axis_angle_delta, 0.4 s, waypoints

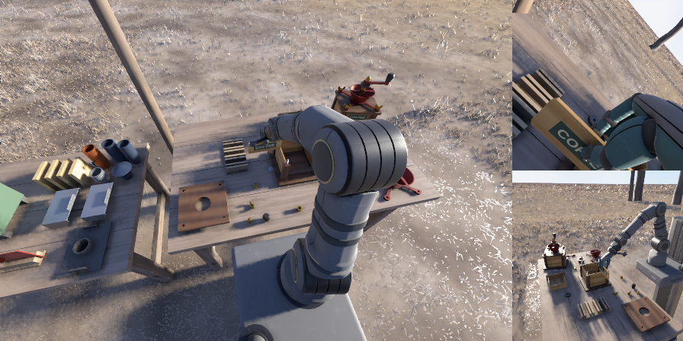R 517 8 978, 6 0 -100, 100 -1 6, 2, tips 12 32 104, 18 46 105, 3 47 105. Base. Head -11 54. Camera 11 144 1525, 57 -12 -81, -20 -98 0

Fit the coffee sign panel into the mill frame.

position: -6.0 -14.9 2.0; rotation: 0.07 0.78 -0.63 0.7; gripper: 0.1; thumb: 0.0 0.9 -0.3; index: 0.0 -0.5 -0.2; middle: 0.0 -0.3 -0.1
base: 0.0 0.0 0.0
head: 0.0 -0.2
